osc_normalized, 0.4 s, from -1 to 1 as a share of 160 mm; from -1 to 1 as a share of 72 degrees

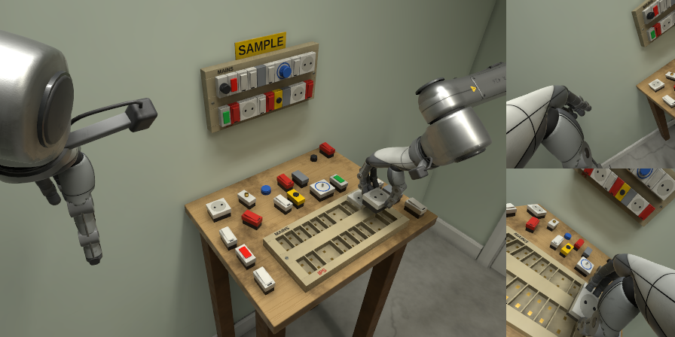R 472 -190 89, 1 0 -100, 100 0 1, 40, tips 14 21 134, 24 78 135, 6 78 135, -12 77 131. L 502 364 315, 0 0 -100, -100 0 0, 104, tips 9 10 133, 25 -112 135, 6 -113 135, -11 -113 131. Base. Camera 140 355 605, 67 -43 -60, -56 -83 -2

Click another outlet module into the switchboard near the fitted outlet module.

[-0.092, 0.049, -0.030, 0.002, -0.001, -0.001, 0.51, -0.011, 0.004, 0.001, 0.000, 0.000, 0.000, 0.000, 0.000, 0.000, 0.000, 0.000, 0.000, 0.000, 0.000, 0.000, 0.000, 0.000, 0.000, -1.00, 0.000, 0.000, 0.000, 0.000, 0.000, 0.000, 0.000, 0.000, 0.000, 0.000, 0.000, 0.000, 0.000, 0.000, 0.000]
